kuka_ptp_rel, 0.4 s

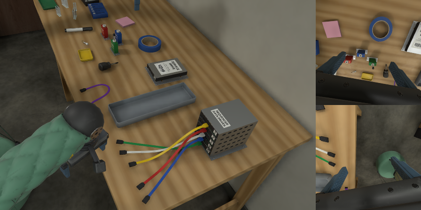R joints 30 86 -25 117 99 -95 94, 576 -543 85, -7 18 -98, -90 -44 -2, 110. L joints 100 27 -89 77 98 -97 51, 913 90 216, 0 0 -100, 0 -100 0, 110. Torso joints 523. Camera 576 -960 737, 30 62 -73, 93 -36 8

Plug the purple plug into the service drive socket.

R: PTP_REL {A1 11.15, A2 -6.93, A3 -10.29, A4 1.79, A5 -3.62, A6 -3.15, A7 13.85}
L: PTP_REL {A1 0.26, A2 -0.06, A3 0.10, A4 -0.07, A5 0.14, A6 -0.25, A7 0.02}
SET_torso({t1 -4.1})
